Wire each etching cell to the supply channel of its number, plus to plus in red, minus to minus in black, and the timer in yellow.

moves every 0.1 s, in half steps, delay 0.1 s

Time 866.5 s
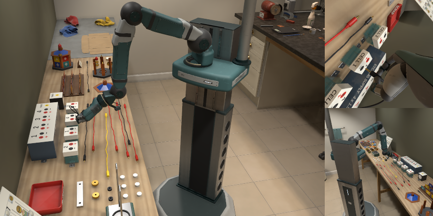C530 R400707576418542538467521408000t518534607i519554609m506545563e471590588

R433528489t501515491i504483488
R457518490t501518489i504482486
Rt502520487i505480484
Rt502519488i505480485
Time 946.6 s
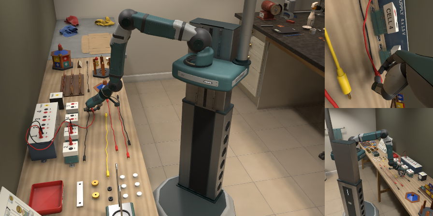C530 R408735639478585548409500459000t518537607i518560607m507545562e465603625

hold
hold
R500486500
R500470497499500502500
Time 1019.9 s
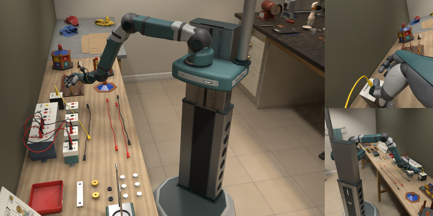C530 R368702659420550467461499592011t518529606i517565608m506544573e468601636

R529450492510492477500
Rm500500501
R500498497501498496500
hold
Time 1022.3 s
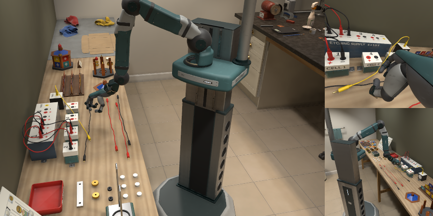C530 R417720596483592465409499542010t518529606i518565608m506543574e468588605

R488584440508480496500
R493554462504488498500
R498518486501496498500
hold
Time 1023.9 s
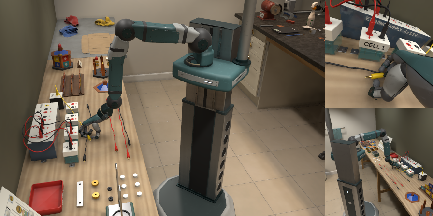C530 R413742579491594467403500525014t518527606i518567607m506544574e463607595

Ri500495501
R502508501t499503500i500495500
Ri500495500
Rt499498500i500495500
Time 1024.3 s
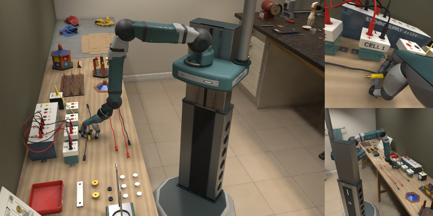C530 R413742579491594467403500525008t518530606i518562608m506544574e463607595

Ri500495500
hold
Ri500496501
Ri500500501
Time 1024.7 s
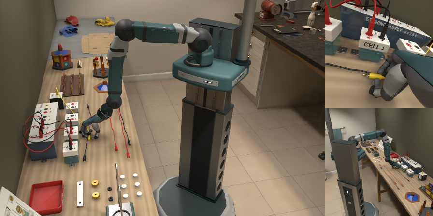C530 R412742579491594467403500525006t518529605i518558607m506544574e463607596

Rt500508498i501493496m500500499
Rt501518493i503485490m500500497
Rt502523488i504480485
Rt502522489i504481487m500500497
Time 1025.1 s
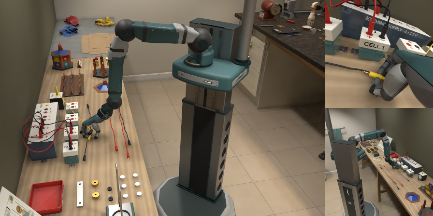C530 R413742579491594467403500525000t518534604i519555606m506543572e463608595

Ri504480487m500500497
Rt502520489m500500497
Rt502520488i504479486m500500497
Rt503521487m500500497
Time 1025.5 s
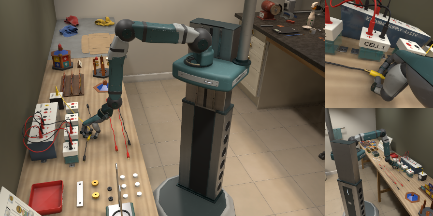C530 R413742579491594467403500525000t518535605i519555607m506544569e463607595

hold
R503500500i505478485m500500497
R504492501
R513484502
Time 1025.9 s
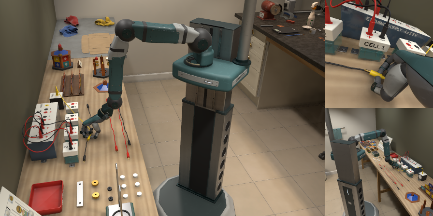C530 R413742579491594467403500525000t519536605i519555608m506544565e464607596

R525480504t502519489i505479486m500501498
R535480507t501516492i504483489m500501497
R537482508t501512494i503486492
R530488507t501511495i503487493m500501498
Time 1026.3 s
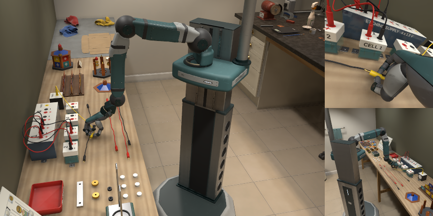C530 R419738580491594467403500525000t518535606i519555609m506545562e465602596

Rm500501500
hold
hold
hold
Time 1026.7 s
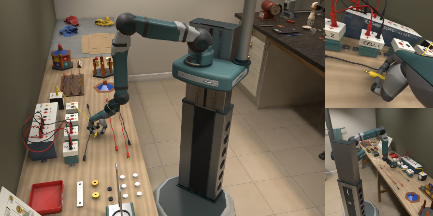C530 R421737581491594467403500525001t518534606i518555609m506545562e465601596

hold
hold
R497464508503498502500
R491428516508494503500
R483408530514490505500
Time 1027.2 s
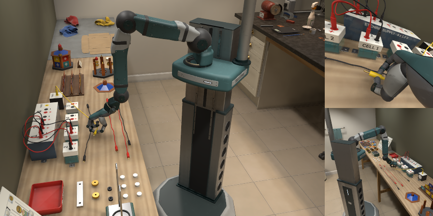C530 R420729582491595469403498524001t518534606i518555609m506546562e467594597

R477406540518488506500
R473406545521486506500t501513493i503486491m500500501
R472408547522486507500t501512494i503487492
R472408547522484507500
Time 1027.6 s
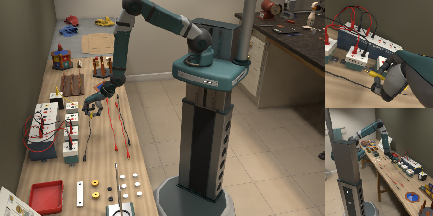C530 R415710592488598482401491513001t518534606i519555609m506546562e474577603

R469408547524484505500
R464414551525484507500
R457420553527484508500
R448428559528482506500
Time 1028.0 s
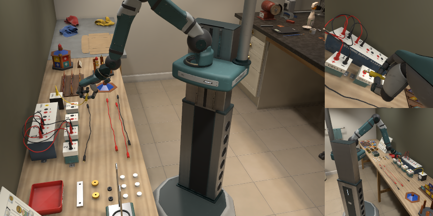C530 R407691603484599499401484499001t518534606i519555609m506546563e483565608

R440438560531482506500t501513493i503486491
R433452562532482504500
R426464564532482504500t502515491i504484489
R422476564532482504500t502518490i504482487
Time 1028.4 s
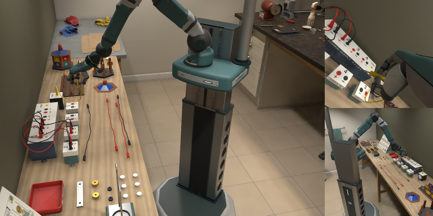C530 R393680616480596518403483482001t518535606i519555609m506546563e485564613

R417482563532480504500t502520488i504480485
R417488563532480504500t503522487i505479484
R418492561532480504500t503523485i505477482
R424498550532480504500
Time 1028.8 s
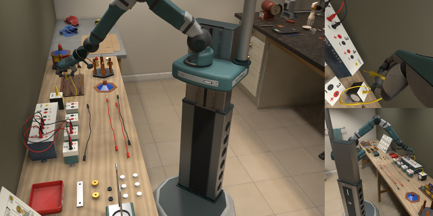C530 R375677630474589537407487465000t518535606i519554609m506546563e478572617

R432506536532478504500
R443518519530478503500
R450530503530476503500
R458540486528476503500
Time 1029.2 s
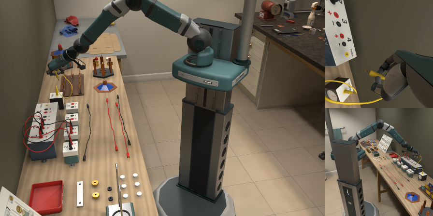C530 R362680635465579551415496448000t518535606i519555609m506546563e472582618

R465548473528474503500
R471554465528474503500
R475558461528474503500
R476558459526474505500
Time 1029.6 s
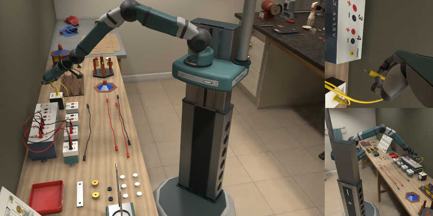C530 R355691629453567558426506433000t518535606i519555609m506546563e466594615

R476560459526474505500t503521487i505479484
R475560456528474503500
R477556460526476505500
R485534474518486503500t503519489i505480486
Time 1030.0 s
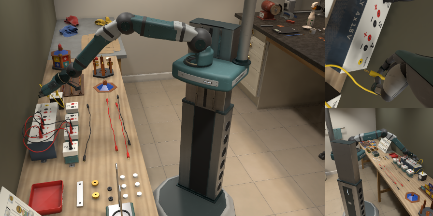C530 R349703621440553560439519423000t518535606i519555609m506546563e462608611

R496512489i505481486
R500500497500500500500t502515492i504484489m500500499
R501500498t501511494i502487492
hold
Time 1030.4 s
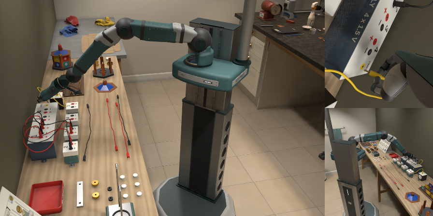C530 R349705620439552560441521422000t518535606i519555609m506546562e462610611

R500504500490506503500i502487492
R499510502480514507500
R496512502481512505500
R492510501490506503500
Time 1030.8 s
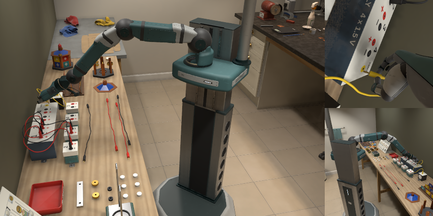C530 R348706620441556559435511425000t517535606i520555609m506546562e461612611

R492508501496502502500
R492506501
R492504501
R492504501
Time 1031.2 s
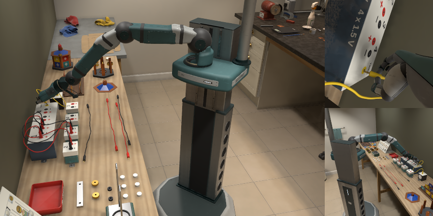C530 R346708620441556558434509425000t517535606i520555609m506546562e461615611

R493506500
R496508499
R503506500497502500500
R508500499496502502500t503511495m500500501
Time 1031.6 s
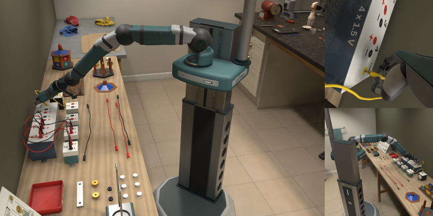C530 R345709620442557558434509425000t517535606i520555609m506546562e461617611

R514498498495504504500t504513493i502486490
R517498498492504504500t503516492i502483489
R518500499492504504500t503518490i503482487
R518502499492504504500t504521487i505480485
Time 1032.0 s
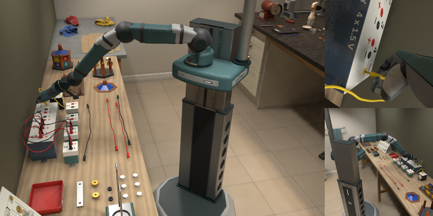C530 R348708620442558557432503427001t518535606i519555609m506546563e461613611

R516504499493504502500t504523485i505478483
Rt504524484i506477482
R503502500
hold
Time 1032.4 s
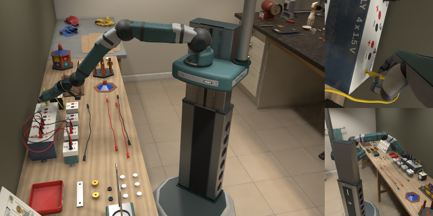C530 R350708620442559556430500428000t519535606i519554609m506546563e462612612

hold
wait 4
R503504500
R503506500
R503510500
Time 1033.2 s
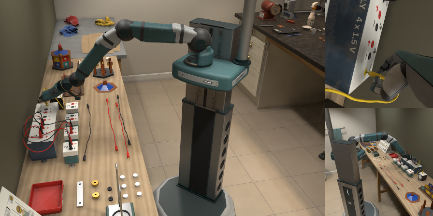C530 R350708620442559556430500428000t519535606i519554609m506546563e461612612

R504514498
R504514498
R504514498
R506520499
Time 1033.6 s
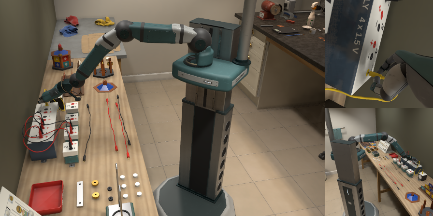C530 R350709620442559556430500428000t519535606i519554609m506546563e461613612

R507524500
R507528500
R506528499
R506526499
